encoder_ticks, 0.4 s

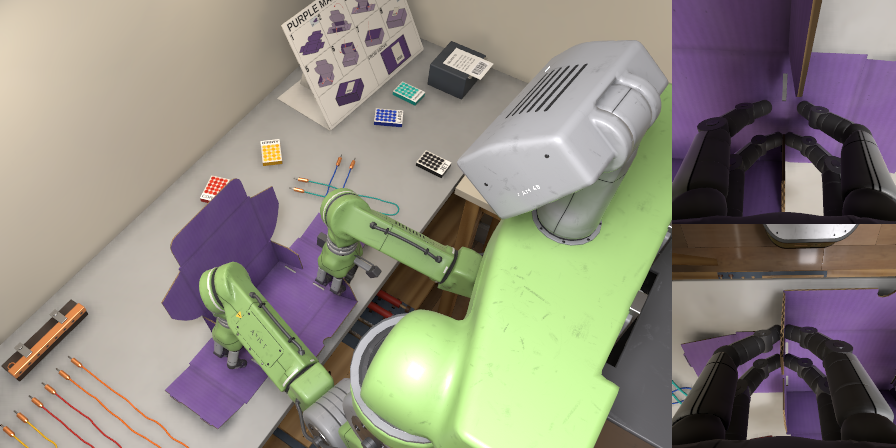R joints -12 -30 51 86 45 -128 -33, 404 -132 844, 8 1 -100, 0 100 1, 0, tips 18 -7 146, 18 6 146, -18 5 146, -18 -8 146. L joints -15 -8 47 58 40 -118 -35, 486 92 804, 1 0 -100, -1 100 0, 26, tips 18 21 147, 18 -21 147, -18 -7 141, -18 7 142. Torso joints 745. Base. Camera 1 453 2043, 33 -48 -81, -83 -56 0
1912,1704,2625,3030,2564,589,1677,0,18,-7,146,18,6,146,-18,5,146,-18,-8,146,1880,1954,2583,2705,2498,704,1651,26,18,21,147,18,-21,147,-18,-7,141,-18,7,142,745,0,0,2048

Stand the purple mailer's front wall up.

1942,1872,2711,2699,2756,370,1814,0,18,15,133,18,-26,124,-18,-29,124,-18,27,124,1881,1958,2579,2700,2498,705,1649,26,18,21,147,18,-21,147,-18,5,136,-18,-4,136,745,0,0,2048
